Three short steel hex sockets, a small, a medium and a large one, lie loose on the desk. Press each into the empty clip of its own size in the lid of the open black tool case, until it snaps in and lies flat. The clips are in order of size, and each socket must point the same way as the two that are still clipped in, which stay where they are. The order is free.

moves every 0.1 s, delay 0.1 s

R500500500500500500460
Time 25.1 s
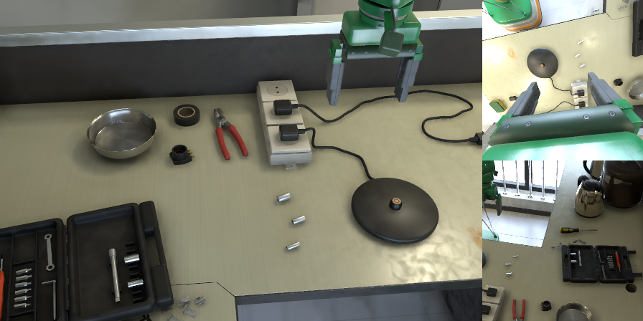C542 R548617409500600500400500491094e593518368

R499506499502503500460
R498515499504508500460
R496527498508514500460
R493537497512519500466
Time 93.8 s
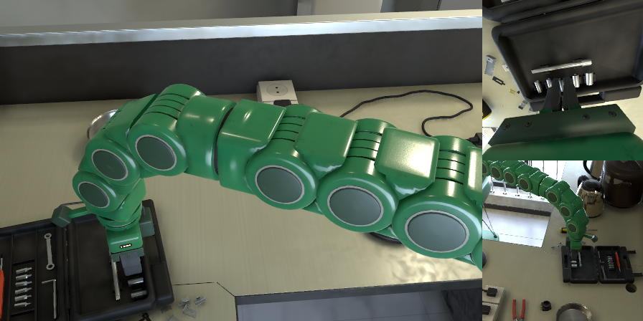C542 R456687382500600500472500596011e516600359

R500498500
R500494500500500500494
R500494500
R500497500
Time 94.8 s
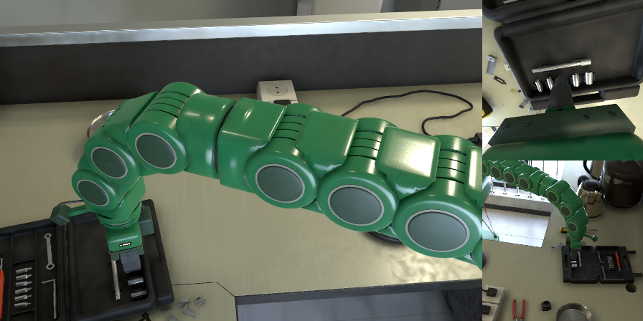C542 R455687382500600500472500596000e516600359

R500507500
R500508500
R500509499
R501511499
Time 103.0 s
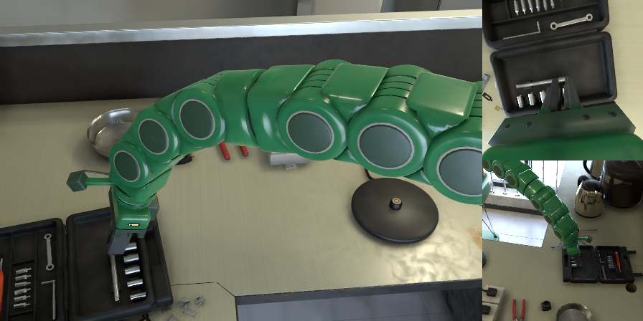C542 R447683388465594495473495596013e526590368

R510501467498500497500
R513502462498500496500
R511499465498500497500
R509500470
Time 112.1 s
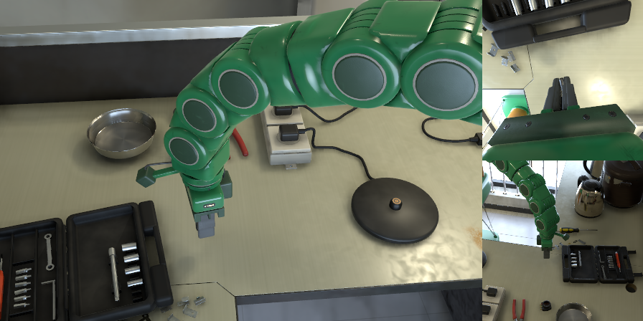C542 R481677391500600500472500596008e535573368

R462496462
R459498459
R462499462e476516473
R468500468
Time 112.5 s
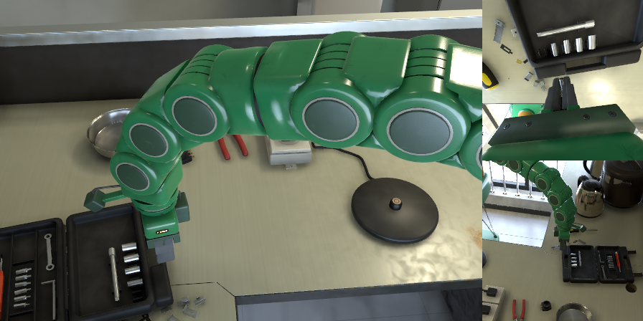C542 R467676376501600500472500596008e524579356

R476505477500501501500
R484509484
R493516491
R498519496
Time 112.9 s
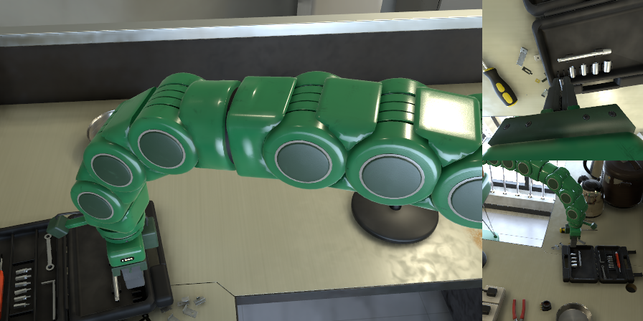C542 R459682369500600500473500596008e519586351

R500517499
R500511500
R500505501
hold
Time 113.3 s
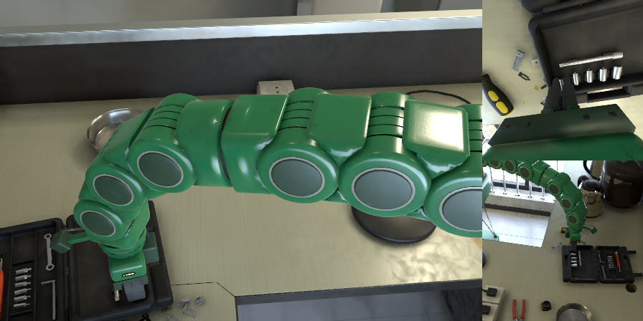C542 R459686369500600500473500596008e519590352

hold
hold
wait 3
R499500500
R499501500
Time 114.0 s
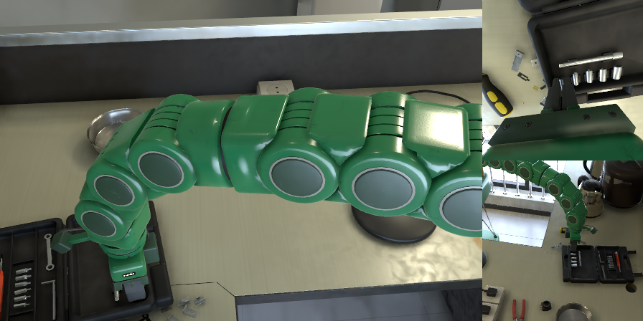C542 R459686369500600500473500596008e519590352

R499502500
R500502500500500500503
R500500500
R500496500500500500497
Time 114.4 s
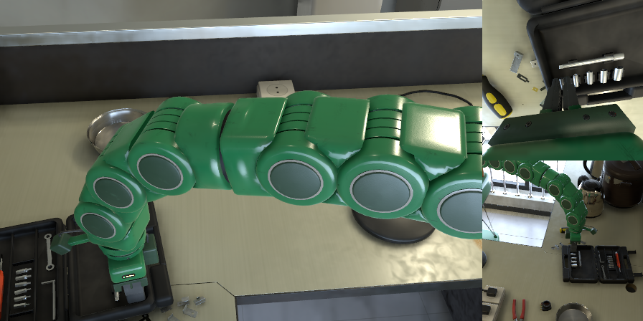C542 R459687369500600500473500596011e518590352

R500495500
R500496500
hold
R500500500
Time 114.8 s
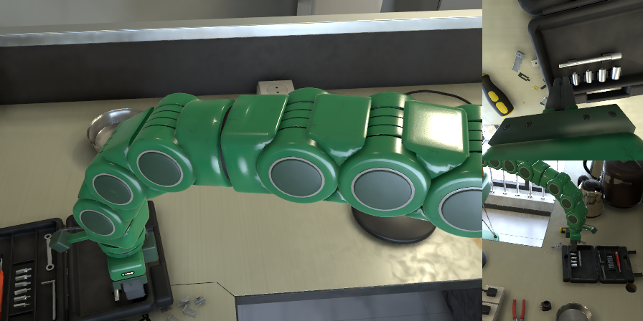C542 R459685369500600500473500596004e518590352

hold
hold
hold
R500502500500500500495
R500505500
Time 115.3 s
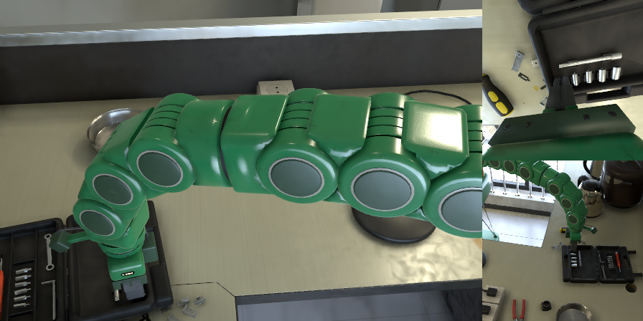C542 R459686369500600500473500596000e518590352

R500506500
R500508499
R500510499
R500510500
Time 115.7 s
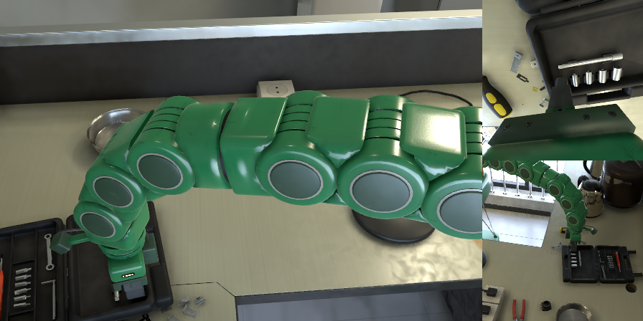C542 R459688368500600500473500596000e518591352

R501511500
R501512500
R501513500
hold
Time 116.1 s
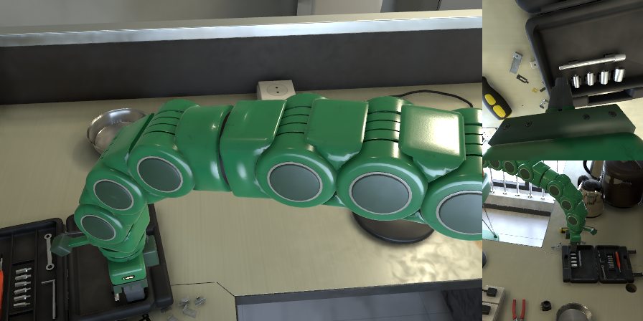C542 R459688369500600500473500596000e518591352

hold
R501504500
R500496500500500501513
R496494499498500506500
R492495498496500511500
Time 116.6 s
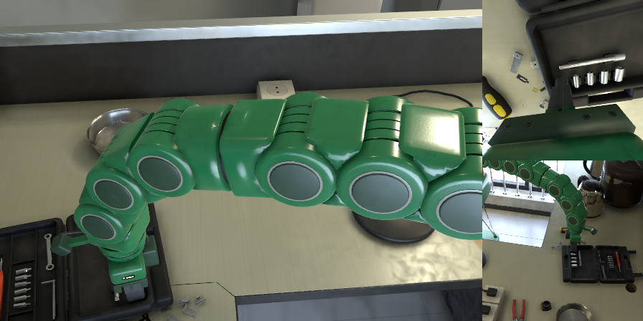C542 R458686368496600499473500596013e519589352

R492497497495500515500
R490497496495499518500
R492499497496500515500
R496502498498500509500
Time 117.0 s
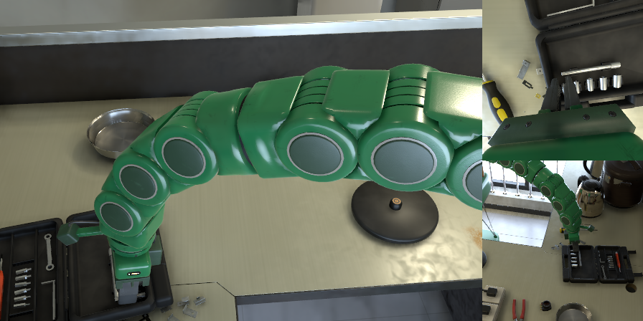C542 R454685367474596492473500596013e525583355

R498506499
R500508500
hold
R501502500
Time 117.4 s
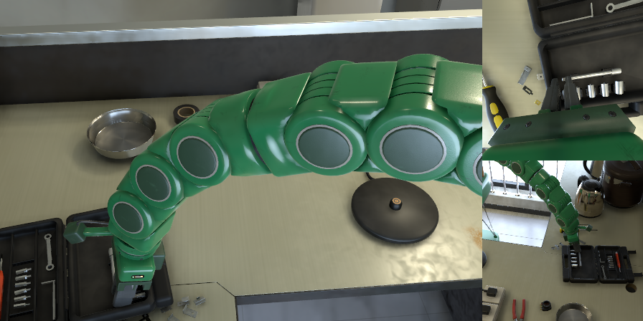C542 R453688367471595492473500596013e526584355

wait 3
R501500500
R501500500500500500494
hold
hold
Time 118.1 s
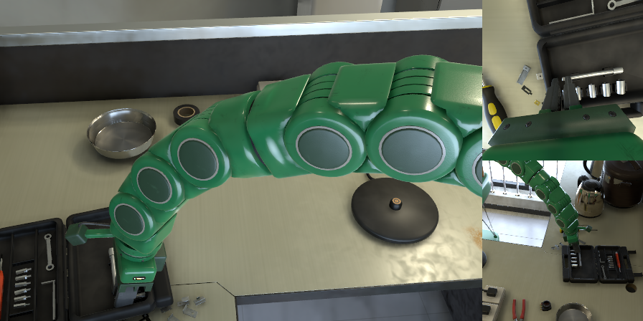C542 R453688367471595492473500596008e526584355

hold
R501500500500500500497
hold
hold
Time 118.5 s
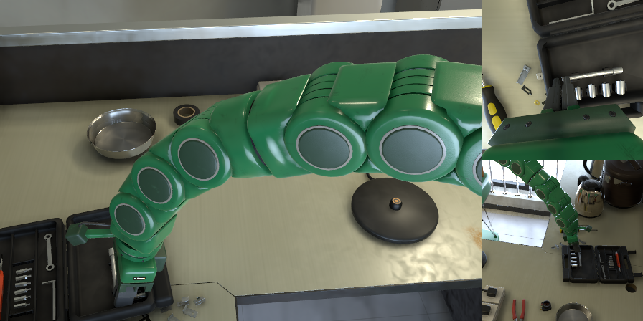C542 R453688367471595492473500596007e526584355

R500497500
R500495500
hold
hold
hold
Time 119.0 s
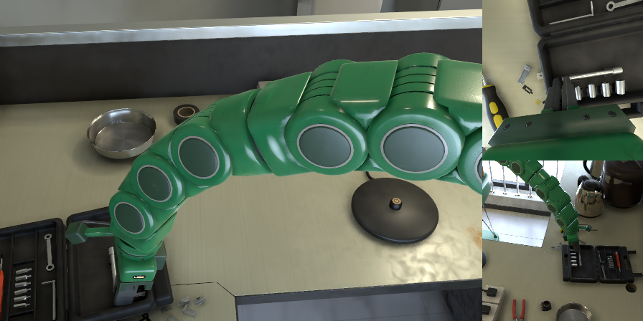C542 R453687367471595492473500596007e526583355

R500501500
R500503500500500500506
hold
hold
hold
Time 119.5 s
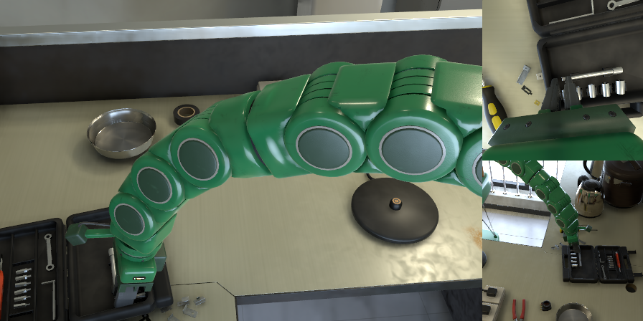C542 R453688367471595492473500596013e526584355

hold
R501495500
R501489500
R501484502500500499500
R502482506501500497540
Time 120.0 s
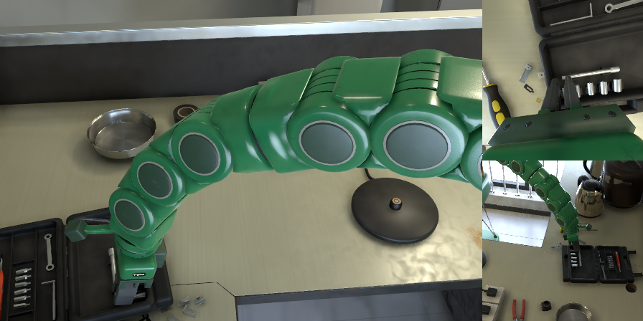C542 R454684367471595492473500596013e527581355

R506479514502500492540
R510477522503500488540
R511477526504500486540
R511480525504500486540
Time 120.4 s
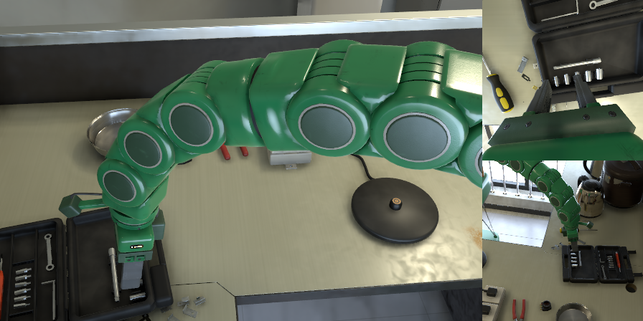C542 R458674377489599497473500596068e525579358

R509485519504500489530
R506489514503500492500
R504493508501500495500
R503497505500500497500
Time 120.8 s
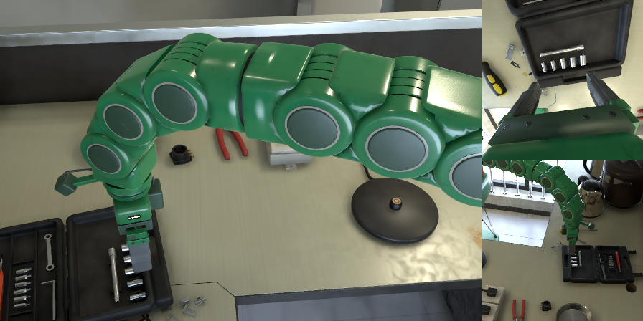C542 R461669382499600500473500596090e523582360

hold
hold
hold
hold
hold
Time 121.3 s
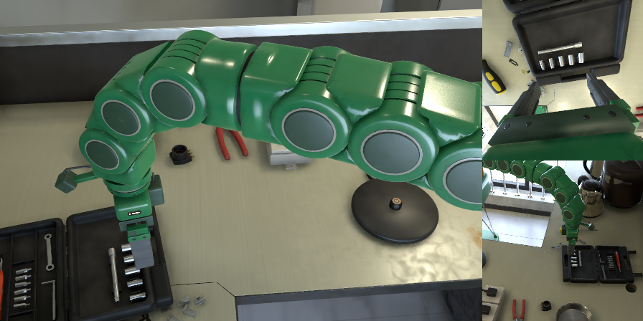C542 R461669383500600500473500596090e523582361

R493504504499500504460
R485509509498500510460
R478515514496500515460
R473517516495500519460
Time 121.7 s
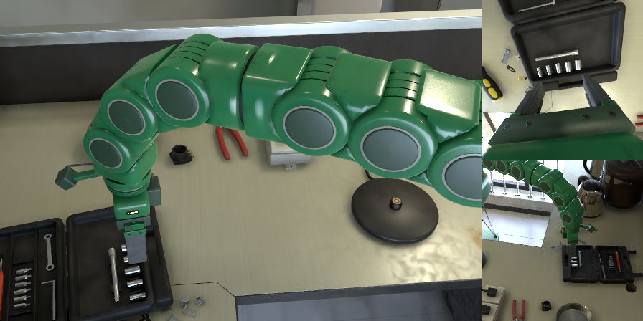C542 R455673386487599496473500596060e524585365

R476517515495501517460
R482515512496501513471
R488513508498500509500
R493512505499500506500
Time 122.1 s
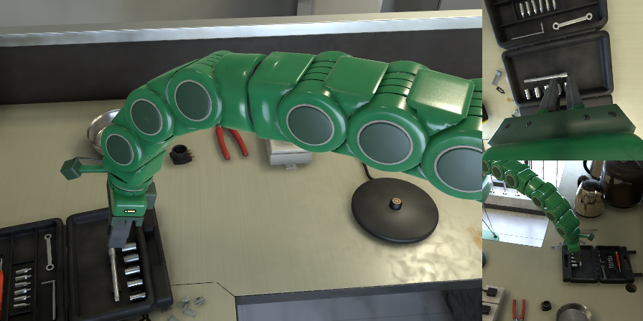C542 R447680391469594491473500596017e526591372

R497513502
R500514501
R500513500500500501500
R500511500
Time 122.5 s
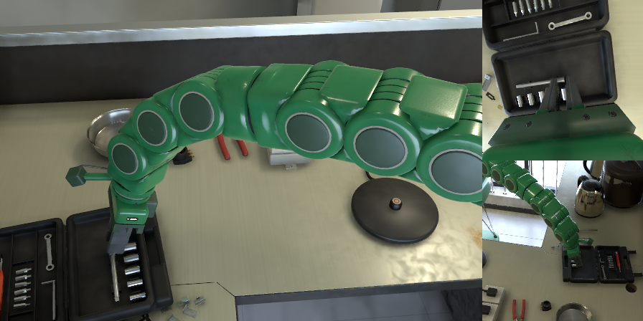C542 R446686392466594490473500596017e526595373

hold
R501502500
hold
hold
hold
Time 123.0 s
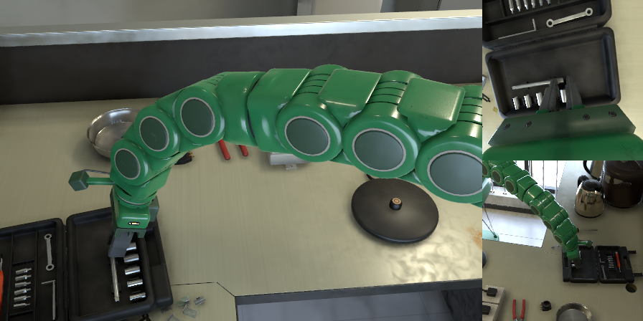C542 R446687392466593490474500596017e526596374

R501501499
R502501499500500500492
hold
hold
hold
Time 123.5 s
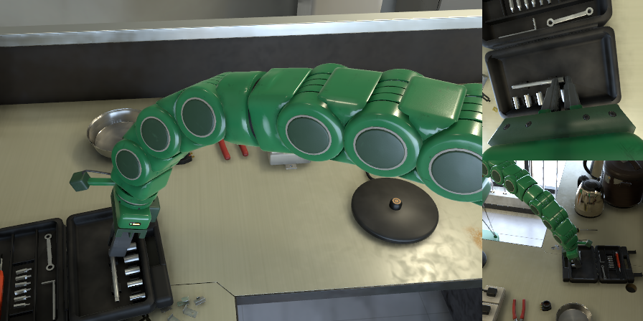C542 R446687392465593490474500596013e526595373

hold
hold
R500498500
R500496500
R500496500
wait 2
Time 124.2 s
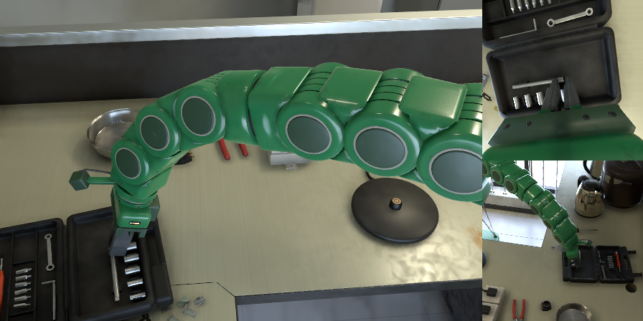C542 R446687392466593490474500596013e526595373

hold
R500501500
R500503500500500500510
R500502500500500500505
R501500499
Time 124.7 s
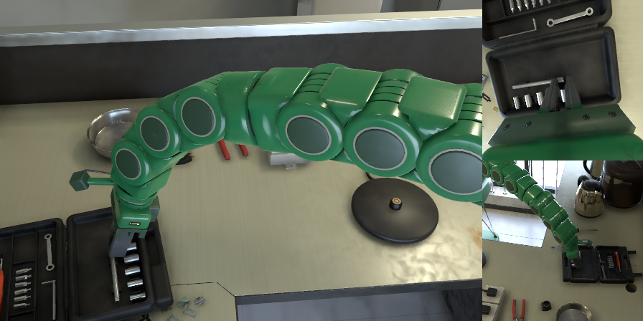C542 R446687392466593490474500596022e526595374

R501495500
R501490500
R502485499501500498500
R505482496502500496540
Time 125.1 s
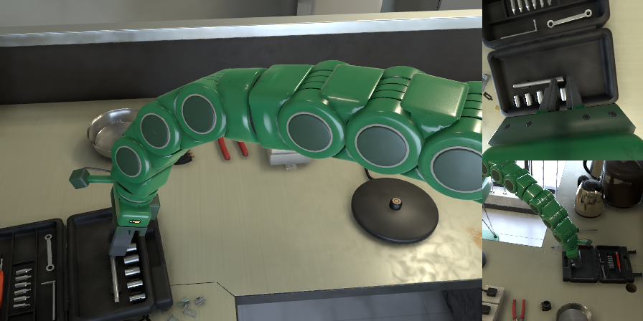C542 R447684392467594491473500596018e526592373

R513479491503500491540
R520477487504500485540
R524478485504500483540
R523480487504500484538
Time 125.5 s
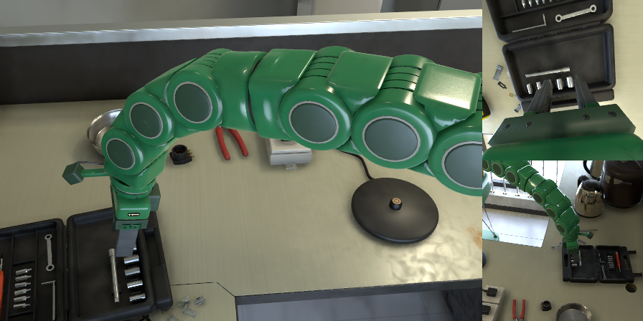C542 R453676387481598495473500596059e525584366

R517484489504500486500
R512490492503500490500
R508495495501500494500
R504496498500500496500
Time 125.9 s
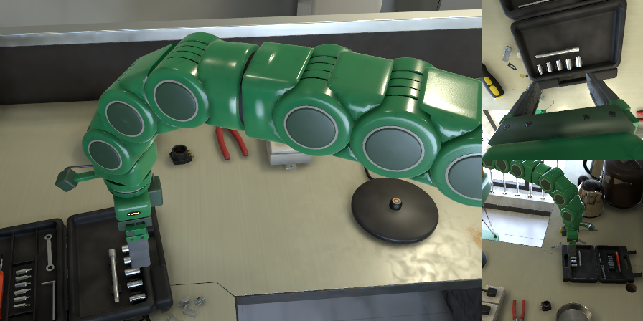C542 R460670383498600500473499596090e523582361

hold
hold
hold
hold
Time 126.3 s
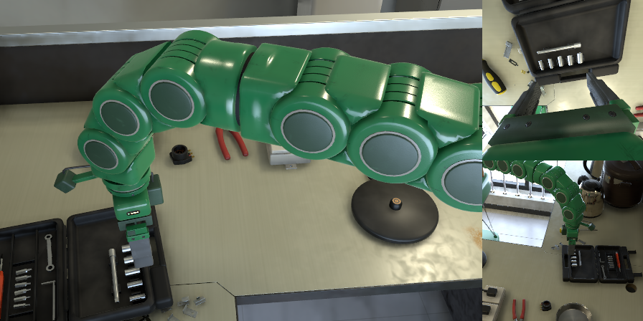C542 R461669383500600500473500596090e522583361

hold
hold
hold
hold
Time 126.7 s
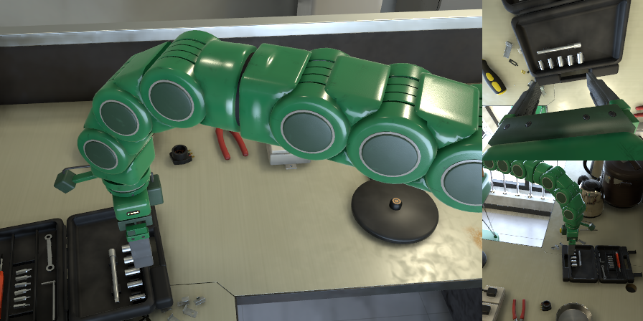C542 R461669383500600500473500596090e522583361

hold
hold
hold
hold
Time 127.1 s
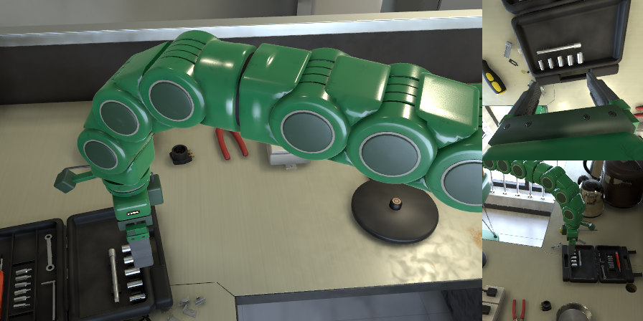C542 R461669383500600500473500596090e522583361

done
